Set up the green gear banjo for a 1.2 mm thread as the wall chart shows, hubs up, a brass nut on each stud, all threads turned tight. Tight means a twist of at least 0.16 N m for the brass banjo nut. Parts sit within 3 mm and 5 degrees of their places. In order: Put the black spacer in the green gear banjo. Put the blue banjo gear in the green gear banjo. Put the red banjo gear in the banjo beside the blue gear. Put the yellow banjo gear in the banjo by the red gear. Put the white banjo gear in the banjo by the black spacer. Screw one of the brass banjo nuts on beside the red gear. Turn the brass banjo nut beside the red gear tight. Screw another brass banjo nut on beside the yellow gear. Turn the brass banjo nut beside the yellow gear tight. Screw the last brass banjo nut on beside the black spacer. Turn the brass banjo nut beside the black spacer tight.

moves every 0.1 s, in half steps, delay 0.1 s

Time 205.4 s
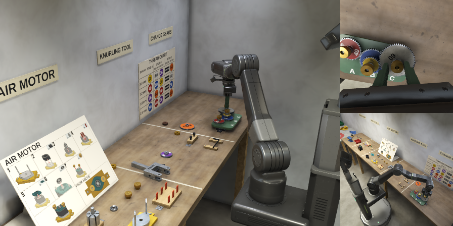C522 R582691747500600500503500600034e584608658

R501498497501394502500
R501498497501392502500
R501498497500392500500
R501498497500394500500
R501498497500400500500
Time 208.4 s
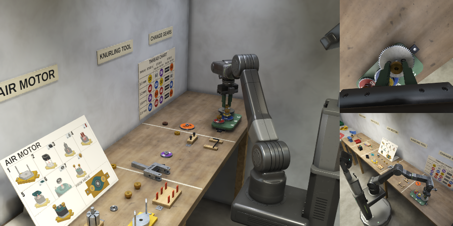C522 R582692748500600501594500533027e584608658

R501498490498606501500
R501498490498608501500
R501498490498608501500
R501498490498608501500
R500498491498608501500
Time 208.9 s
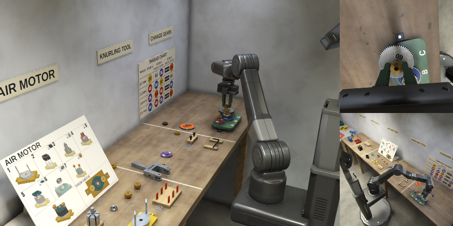C522 R582692748500600501577501436027e585608657

R500498491498606501500
R498498492498606501500
R498498492499608503500
R499498494499608503500
R499498494498606501500
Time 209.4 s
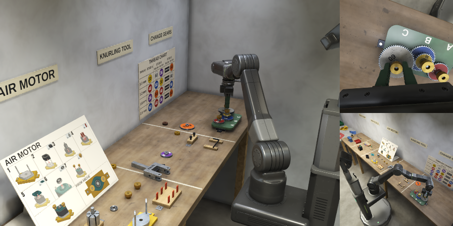C522 R582692747500600501485501401027e584608657

R497498495498606501500
R497498495501608502500
R498498496500600500510
R498498496498562501507
hold
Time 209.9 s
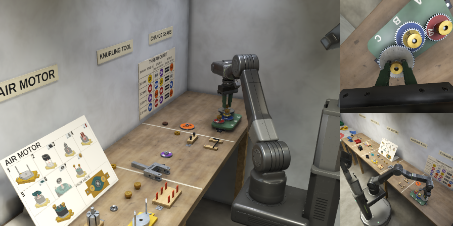C522 R582692747501600500411500455027e584608658

R501498497
hold
hold
hold
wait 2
R501498497502456499500
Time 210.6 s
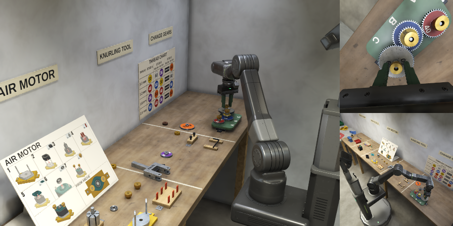C522 R582692747500600499409500458034e584608658

R501498497502410499500
R501498497500394500500
R501498497498392501500
R501498497500392500500
R501498497501394502500
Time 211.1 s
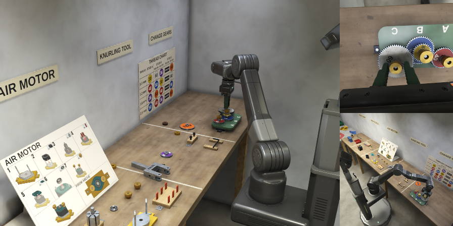C522 R582692747500600500472500404034e584608658

R501496497501394502500
R501498497500392500500
R501498497500392500500
R499498498500392500500
R501498497500392500500
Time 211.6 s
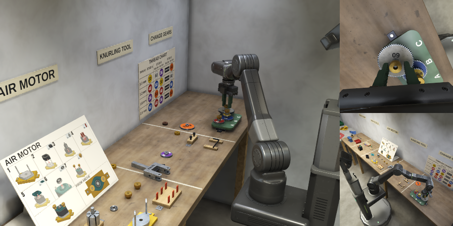C522 R582692747500600500568500426034e585608658

R501498497500394500500
R501498497500394500500
R501498497500392500500
R501498497500392500500
R501498497500394500500
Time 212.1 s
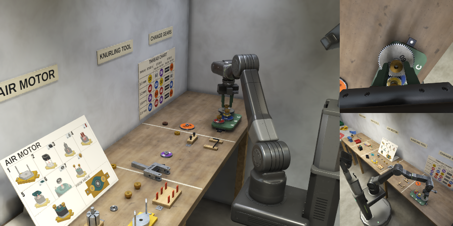C522 R582692747500600500600500510034e584608658

R501498497500394500500
R501498497500392500500
R501498497500392500500
R501498497500392500500
R501498497500392500500
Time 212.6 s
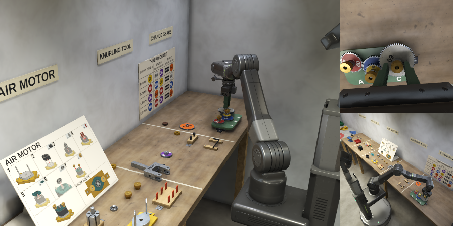C522 R582692747500600500534500594034e584608658

R501498497501394502500
R501498497501394502500
R501496497500392500500
R501496497502392499500
R501498497500394500500
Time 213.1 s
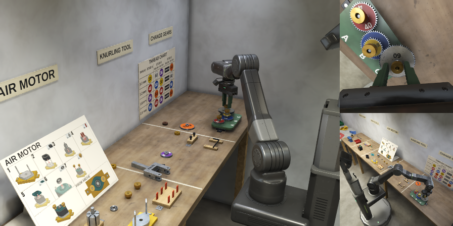C522 R582692747500600500437500577034e584608658

R501498497500394500500
R500500500501400502500
R501498497501438502500
R501498497500478500500
hold
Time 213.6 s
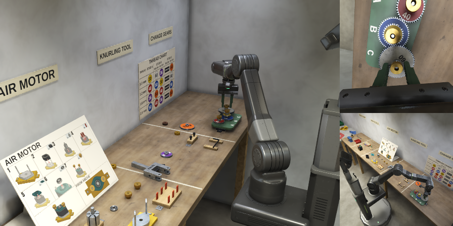C522 R582692747500600500400500510034e585608658

R501498497500500500466
hold
hold
hold
hold
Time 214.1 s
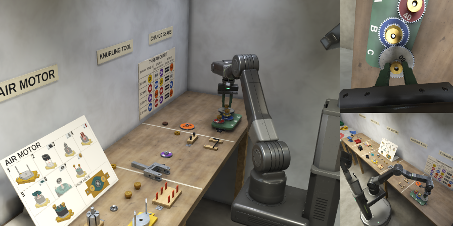C522 R582692747500600500400500509027e584608658

hold
R501498497500508500500
R501498497500546500500
R501498497502586499500
R501498497500604500500
R503498496500608500500
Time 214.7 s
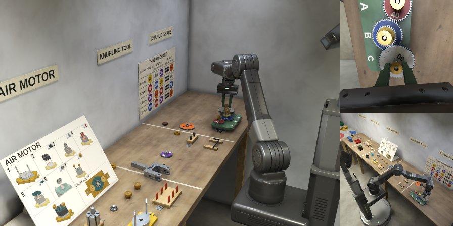C522 R582692747500600500409500542027e584608658

R503498496500608500500
R503498496500608500500
R504498495500608500500
R504498495499608498500
R504498495499608498500
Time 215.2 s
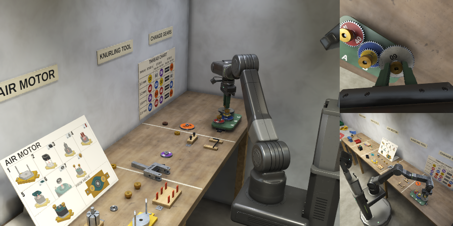C522 R581692747500600500490500599027e584608658

R503498494500606500500
R505498493500606500500
R505498493497608499500
R504498491497608499500
R504498491497608499500
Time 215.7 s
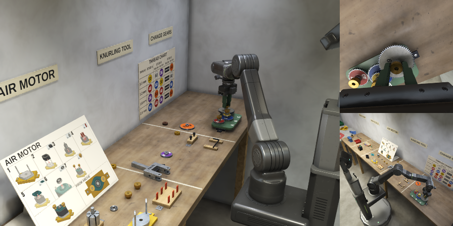C522 R582692748500600501580500561027e584608658

R502498492498608501500
R501498490498608501500
R501498490498608501500
R501498490498606501500
R500498491498606501500
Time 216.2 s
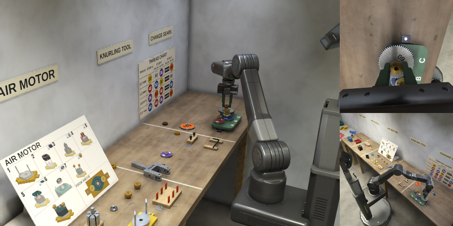C522 R582692748500600501593500462027e584608657

R500498491498608501500
R500498491498608501500
R498498492499606503500
R498498492499606503500
R499498494498608501500
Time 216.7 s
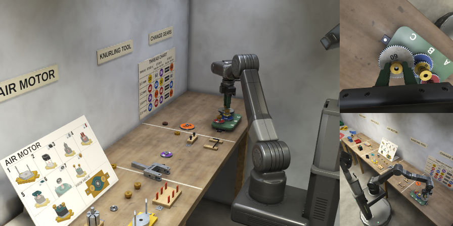C522 R582692748501600501516501401027e584608658

R499498494498608501500
R499498494501608502500
R497498495500608500500
R498498496498600501510
R498498496500560500507
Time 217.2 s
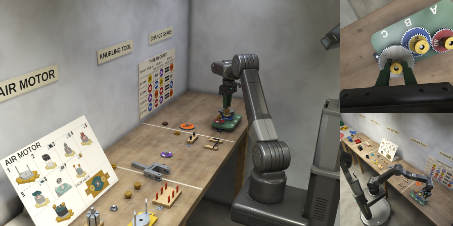C522 R582692747501600500424501436027e584608658

R500498496500520500500
hold
hold
hold
hold
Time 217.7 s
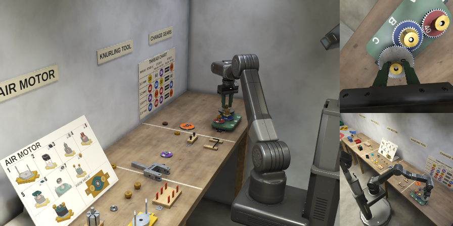C522 R582692747500600500409500459034e584608658

hold
hold
R501498497501456502500
R501498497501414502500
R501498497500400500500
R499498498500398500500
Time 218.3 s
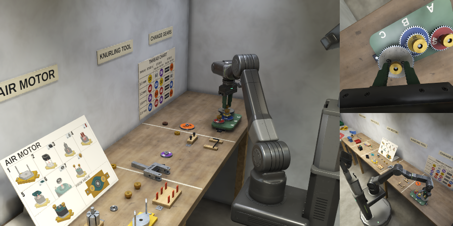C522 R582692747500600500434500425034e585608658

R499498498500396500500
R501498497500398500500
R501498497500398500500
R501498497500398500500
R501498497500398500500
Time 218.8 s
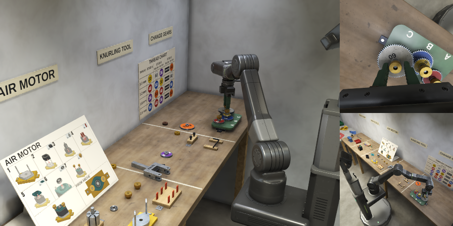C522 R582692747500600500526500403034e584608658

R501498497500398500500
R501498497501398502500
R501498497501398502500
R502498499500398500500
R502498499500396500500
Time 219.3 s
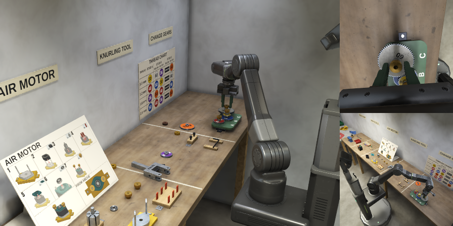C522 R582692747500600500595500468034e585608658

R501498497500396500500
R501496497500406500500
R501496497500442500500
R501498497500480500500
hold
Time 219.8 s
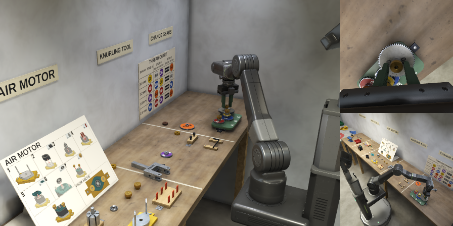C522 R582692747500600500591500541034e584608658

R501498497500500500466
hold
hold
hold
R501498497502508499500
R501498497502544499500
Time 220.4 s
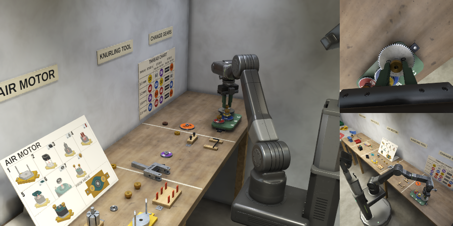C522 R582692747500600500591500542027e585608658

R501498497500582500500
R501498497500598500500
R501498497500602500500
R501498497500604500500
R503498496500602500500
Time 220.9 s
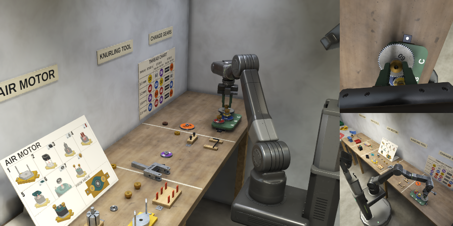C522 R582692747500600500596500472027e584608658

R503498496500602500500
R503498496500604500500
R503498496500602500500
R504498495500602500500
R504498495500604500500
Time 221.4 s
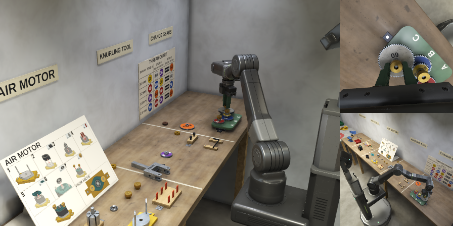C522 R581692747500600500530500405027e584608658

R503498494500604500500
R503498494499604498500
R502498495498604501500
R498498496500604500500
R500498496500596500500
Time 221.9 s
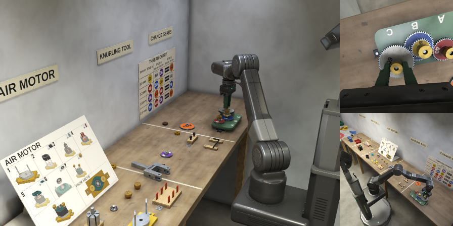C522 R582692747500600500437500422028e585608658

R500498496500560500500
hold
R499498498
hold
R499498498500502500510
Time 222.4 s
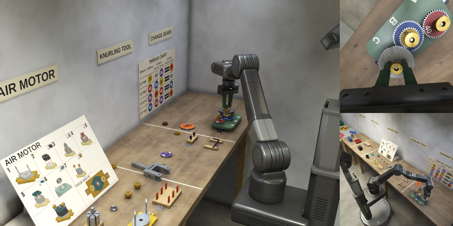C522 R582692747500600500409500458027e584608658

R499498498500502500508
hold
hold
hold
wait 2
R501476497
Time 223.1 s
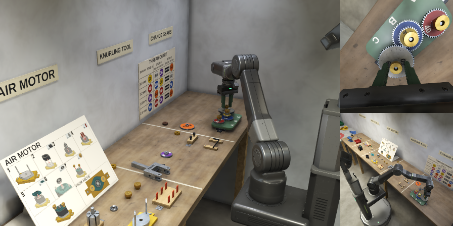C522 R582692747500600500409500458035e584608658

R501450497501500502540
R501428497501500502540
R501418497500500500540
R501418497500500500540
R501426497500500500540
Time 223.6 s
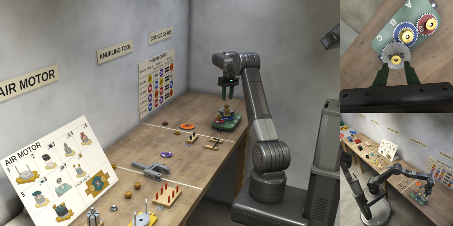C522 R582678747500600500409500458040e585605655

R501440497500500500540
R501458497500500500535
R501478497
hold
hold
